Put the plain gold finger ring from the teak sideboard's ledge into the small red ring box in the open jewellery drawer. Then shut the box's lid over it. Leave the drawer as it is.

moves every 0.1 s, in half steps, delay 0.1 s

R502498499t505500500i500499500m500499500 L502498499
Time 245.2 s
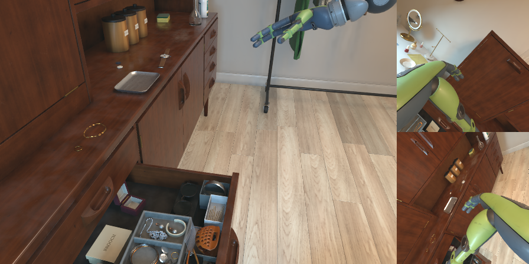C532 R543551437415540467477528593118t515472641i523610644m506610644e629438410 L483501324459532586590497544118t515527641i523390644m506390644e581432228

Rt517505501i500486501m500480500
Rt517503500i502479503
Rt517503500i501480502m502486503
Rt517508501i500480500m500481497 L503498497
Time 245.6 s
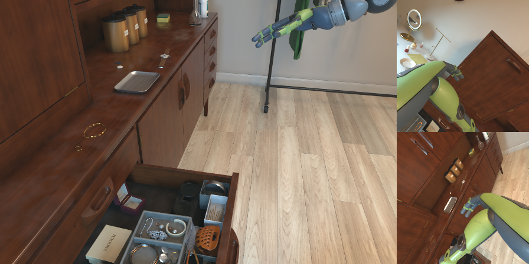C532 R543551438415540467477528593102t532476641i524593646m506592644e629438411 L483501325459532586590497544118t515527641i523390644m506390644e581432229

Rt518520503i499485498m499481496
Rt517522502i499489497m498481495
Rt516524501i499495499m499482494
R501498497t515527499m499483493
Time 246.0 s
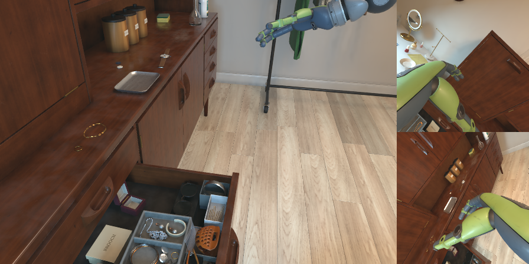C532 R543551438415540467477528593062t554495644i523575644m505570640e629438410 L483501324459532586590497544118t515527641i523390644m506390644e581432228

Rt513532497i500499500m500484492
Rt511530495m500485491
Rt509527493m500485490
Rt507527492m500486489
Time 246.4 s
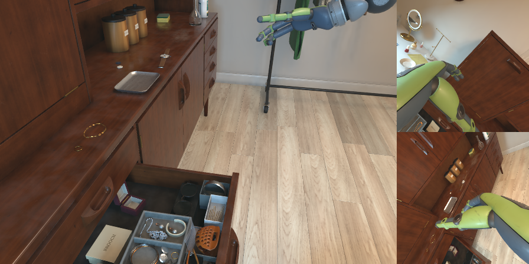C532 R543551437415540467477528593013t572533640i523573644m505548629e629438410 L483501324459532586590497544118t515527641i523390644m506390644e581432228

Rt504528490m500488488
Rt501528489m500489488
Rt502521489m500490487
Rt499521489m500491487
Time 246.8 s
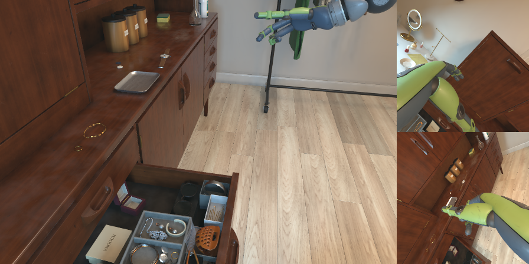C532 R543551437415540467477528593000t578567627i523573644m505532613e629438410 L483501324459532586590497544118t515527641i523390644m506390644e581432228

R504496498t497521488m500492486
Rt499516490m500493486
Rt502509492m500496488
Rt504504494m500499491
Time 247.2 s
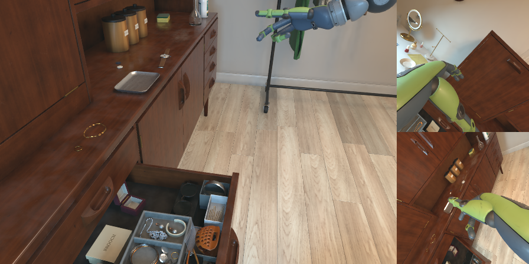C532 R544551437415540467477528593000t577590613i523573644m505521595e629438410 L483501324459532586590497544118t515527641i523390644m506390644e581432228

Rt505503494m500501493
Rt505503494m500502495
R500498496t505503494
R491500491506498499500t504503494
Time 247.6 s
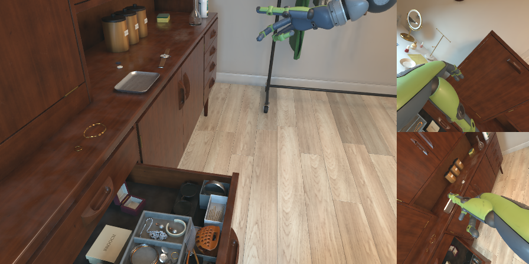C532 R544551437415540467477528593000t583594605i523573644m505522586e630438410 L483501324459532586590497544118t515527641i523390644m506390644e581432228

R478504486513494499500t503502495
R457508477521490497500
R439512470527486497500
R427514463533484496500
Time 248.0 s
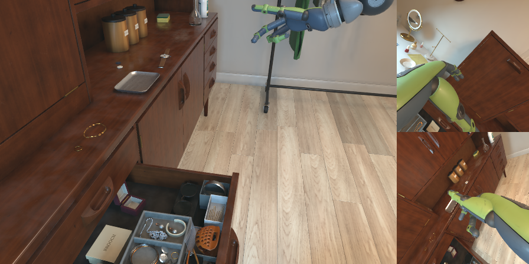C532 R539552435416544467473521594000t587597599i523573644m505523585e627438411 L483501324459532586590497544118t515527641i523390644m506390644e581432228

R420516459537484495500
R420516459537484495500
R420516457537482495500
R420516459538482496500
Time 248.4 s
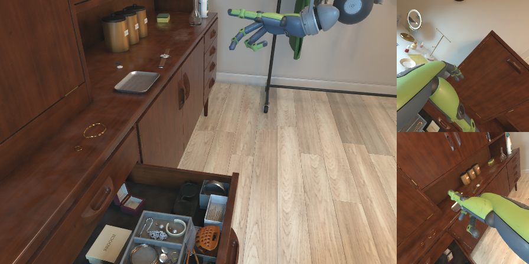C532 R525556428421554469464501593000t587597599i523573644m505523585e616441414 L483501324459532586590497544118t515527641i523390644m506390644e581432228

R421518456538482496500
R420518457538482496500
R420518457537482495500
R420518457537482495500
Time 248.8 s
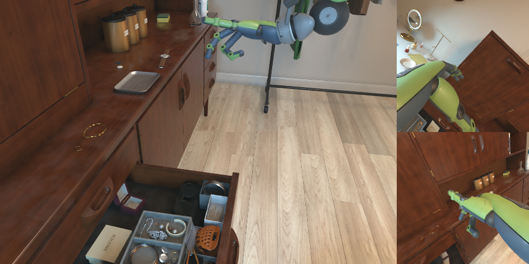C532 R510560421426563474453481586000t587597599i523573644m505523585e602445414 L483501324459532586590497544118t515527641i523390644m506390644e581432228

R420516457537482495500
R421518456538482496500
R421518456538482496500
R421518456538484496500
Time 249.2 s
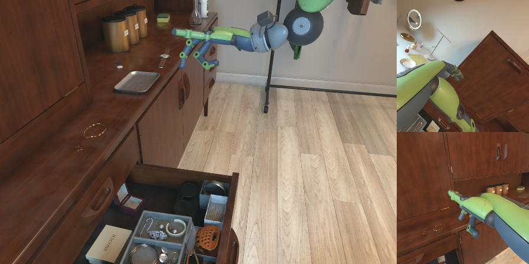C532 R496564414431570481443464574000t587597599i523573644m505523585e589449410 L483501324459532586590497544118t515527641i523390644m506390644e581432228

R420518457537484495500
R420518457537482495500
R420518457537482495500
R421518456538482496500
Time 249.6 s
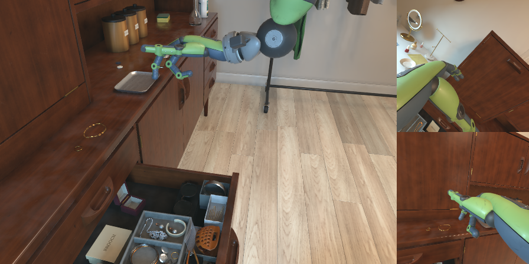C532 R481568407435576491434451557000t587597599i523573644m505523585e577454404 L483501324459532586590497544118t515527641i523390644m506390644e581432228

R421520456538482496500
R423522455538482496500e436534441
R424524457535484495500
R430528461531486497500
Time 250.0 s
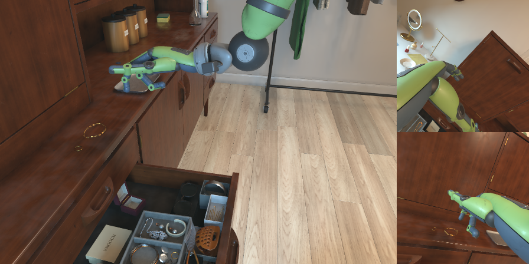C532 R467572400438579502427442537000t587597599i523573644m505523585e566459395 L483501324459532586590497544118t515527641i523390644m506390644e581432228

R437536467525488498500
R448548473519492498500
R454556475514494498500
R459558477513494499500
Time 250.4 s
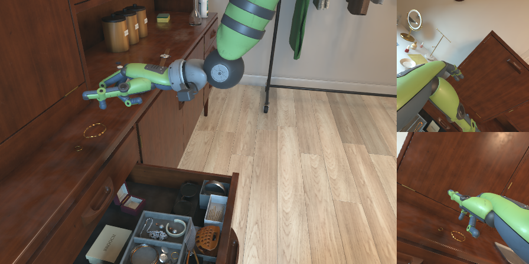C532 R456579394439579510424439523000t587597599i523573644m505523585e556467386 L483501324459532586590497544118t515527641i523390644m506390644e581432228

R463554481511494500500
R472542486
R481528491504498500500
R490514493
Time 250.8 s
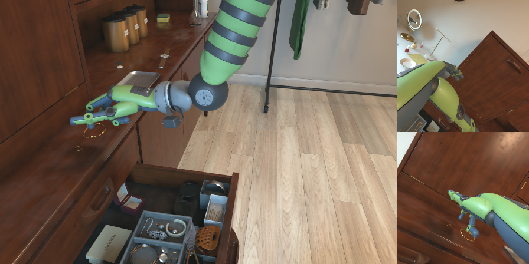C532 R449589391440579512423438517000t587597599i523573644m505523585e548477382 L483501324459532586590497544118t515527641i523390644m506390644e581432228

hold
hold
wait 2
R496504502
R487512501
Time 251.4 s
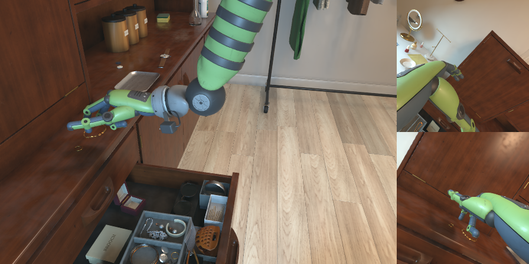C532 R448590390440579513423438516000t587597599i523573644m505523585e547479381 L483501324459532586590497544118t515527641i523390644m506390644e581432228

R477524502
R470530500
R470534500
R474530501
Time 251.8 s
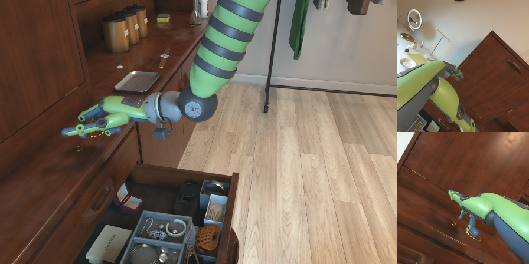C532 R444595391440579513423438516000t587597599i523573644m505523585e545483381 L483501324459532586590497544118t515527641i523390644m506390644e581432228

R483524501
R492518501
hold
hold
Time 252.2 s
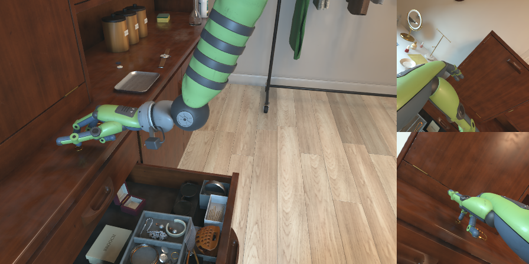C532 R441599391440579513423438516000t587597599i523573644m505523585e542489380 L483501324459532586590497544118t515527641i523390644m506390644e581432228

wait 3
R502500499
R502504499
R502508499
R502510499
R502510499
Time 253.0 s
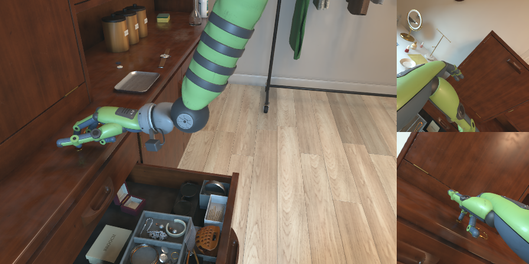C532 R441600391440579513423438516000t587597599i523573644m505523585e542490381 L483501324459532586590497544118t515527641i523390644m506390644e581432228

R502508499
R502506499
R502498499
Ri500498500
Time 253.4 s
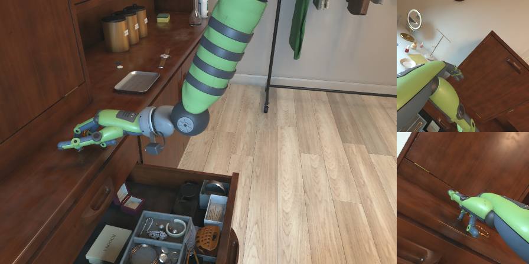C532 R441602391439578513423438516000t587597599i523574644m505523585e541492380 L483501324459532586590497544118t515527641i523390644m506390644e581432228

Ri500497501
Ri500497501
Ri500497500
hold
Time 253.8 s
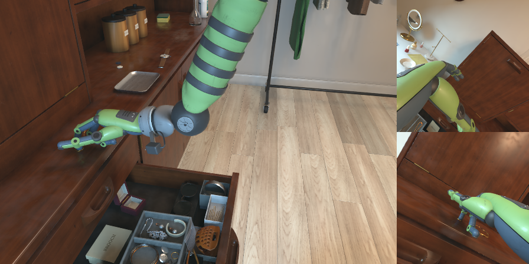C532 R441602391439578513423438516000t587597599i523573645m505523585e541492381 L483501324459532586590497544118t515527641i523390644m506390644e581432228

Ri499498498
R504498500
R508498499i499498498
R519496498501500502500i500499499
R528498494502500504500i501500500
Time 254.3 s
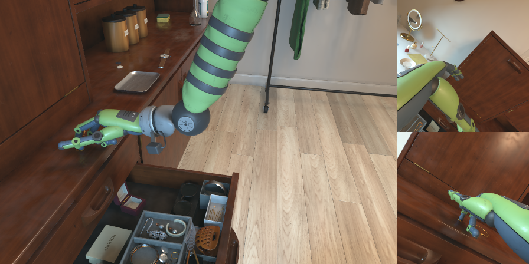C532 R442602391439579513423438516000t587597599i522572642m505523585e541491381 L483501324459532586590497544118t515527641i523390644m506390644e581432228

R536500493503500512500i502502501
R538504492505500515500i501502501
R534506494504500518500i500501501
R524504496503500516500
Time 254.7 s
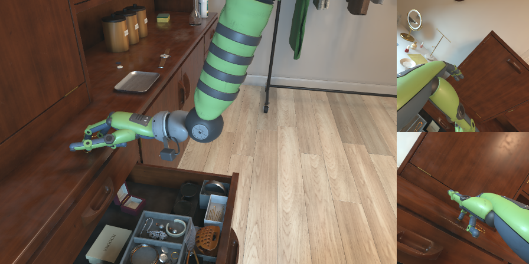C532 R447602389434574514427433515000t587597599i524574643m505523585e541491380 L483501324459532586590497544118t515527641i523390644m506390644e581432228

R514502498i499499501
Ri498498501
R503500501501500502500
Ri499498499
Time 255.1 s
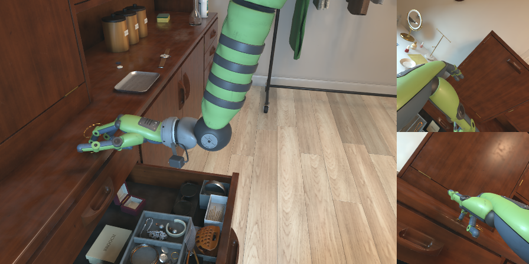C532 R449602389430570515432429514000t587597599i522573645m505523585e540494380 L483501324459532586590497544118t515527641i523390644m506390644e581432228

Ri501498498
Ri502500498
Ri503501499
Ri502502500
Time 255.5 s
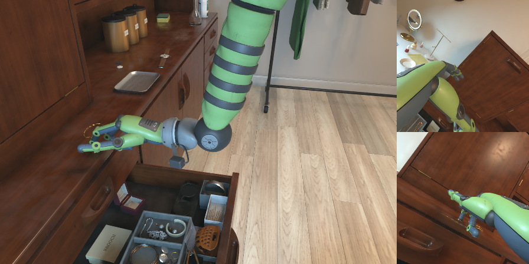C532 R449602389430570515432428514000t587597599i523572643m505523585e540494380 L483501324459532586590497544118t515527641i523390644m506390644e581432228

Rt511477510i500501501
Rt518465509
Rt516463509i499500501
Rt507467509
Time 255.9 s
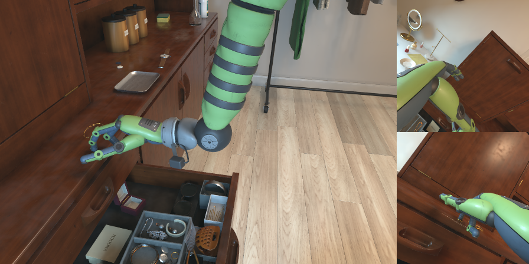C532 R449602389430570515432428514000t601571608i524573644m505523585e540494380 L483501324459532586590497544118t515527641i523390644m506390644e581432228

Rt499481509
Rt494490509
Rt491496509
Rt490496509
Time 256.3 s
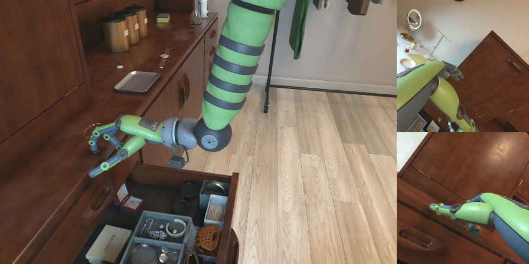C532 R449602389430570515432428514000t600546619i524573644m505523585e540494380 L483501324459532586590497544118t515527641i523390644m506390644e581432228

Rt490495508
Rt490493508
Rt489496507
Rt488500507
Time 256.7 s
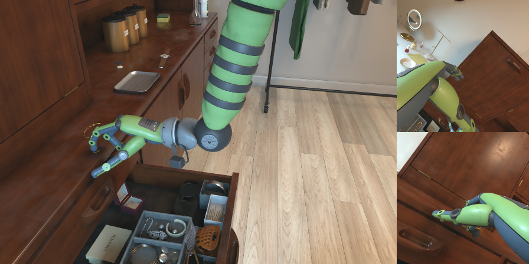C532 R449602389430570515432428514000t587539630i524573644m505523585e540494380 L483501324459532586590497544118t515527641i523390644m506390644e581432228

Rt488501507
Rt487501506
R504498498501500502500t488498505
R508500499501500508500t487498504
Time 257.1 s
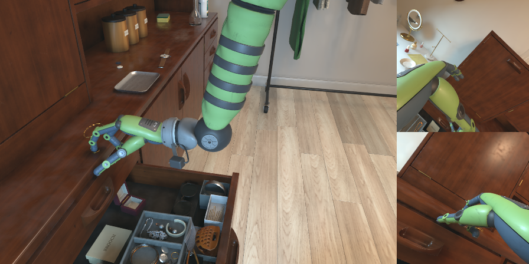C532 R449602389430570515432428514000t571538639i524573644m505523585e540494380 L483501324459532586590497544118t515527641i523390644m506390644e581432228

R516504497502500514500t487499503
R523508497504500520500t486499502
R524508496505500522500t487490502
R522506495504500520500t486486502
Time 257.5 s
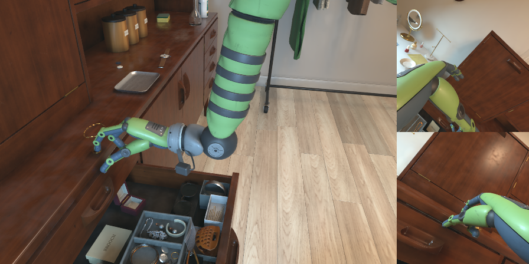C532 R452603389424563516438422513000t554535643i524573644m505523585e539498380 L483501324459532586590497544118t515527641i523390644m506390644e581432228

R514504498502500514500t486488503i499499500
R507500497501500508500t486494502
Rt486498502
Rt486500501
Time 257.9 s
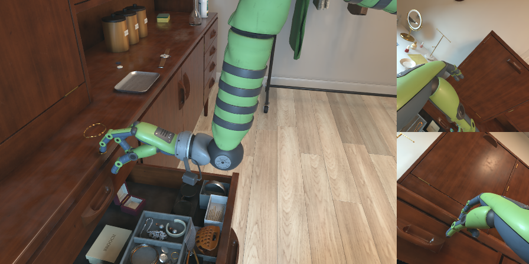C532 R454603388419556517445417512011t536522646i523573644m505523585e538503380 L483501324459532586590497544118t515527641i523390644m506390644e581432228

R502498499t486500500i500501500
Rt489501500
hold
hold
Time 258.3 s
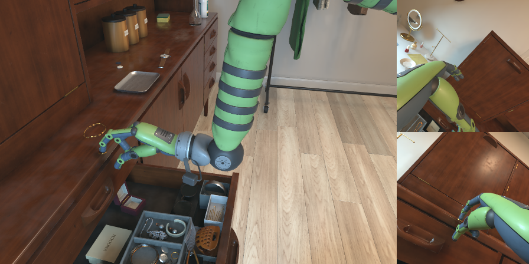C532 R454603388419556517445417511011t519522647i523573644m505523585e538503380 L483501324459532586590497544118t515527641i523390644m506390644e581432228

hold
hold
hold
hold
R501498502
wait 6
Rt501505501
hold
Rt501505500
Rt501505500
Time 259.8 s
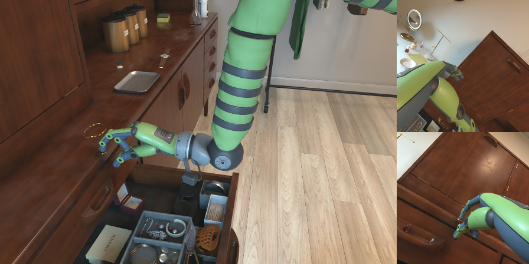C532 R454603388419556517445417511007t519527648i523574644m505523585e538503380 L483501324459532586590497544118t515527641i523390644m506390644e581432228

Rt501505500
Rt500505500
Rt500505500
Rt500505500
Rt501505500
Rt501505500
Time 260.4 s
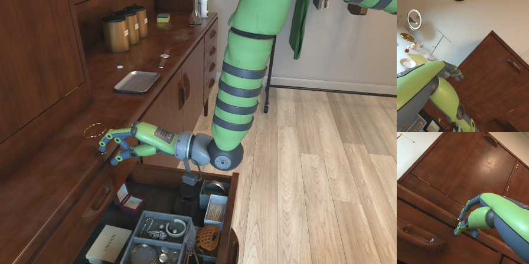C532 R454603388419556517445417511000t520535648i523574644m505523585e538503380 L483501324459532586590497544118t515527641i523390644m506390644e581432228

Rt501505500
Rt500505500
Rt500505500
Rt500505500
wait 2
R502500499t500501500
hold
Rt500501500
